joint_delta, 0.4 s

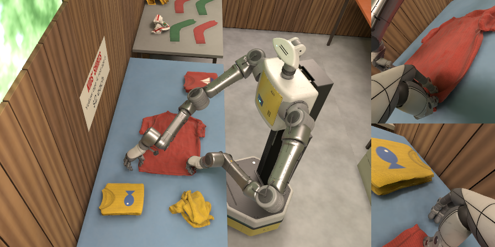R joints 64 7 -62 38 35 -48 48, 843 -17 22, -1 0 -100, 100 9 -1, 36, tips 14 25 134, 25 77 135, 6 77 136, -11 77 132. L joints 44 52 -77 120 31 -48 39, 531 96 24, 0 1 -100, -64 77 0, 0, tips 20 -57 129, 27 -66 137, 5 -56 134, -11 -54 131. Torso joints 743. Base. Camera 946 1076 1590, -22 -63 -74, -96 29 4

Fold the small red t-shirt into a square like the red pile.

R499531516557495464501499t500500500i500501500m500500500r500500500 L500500500500499499501500t503473483i493532485m501509494r500500500 B500500500
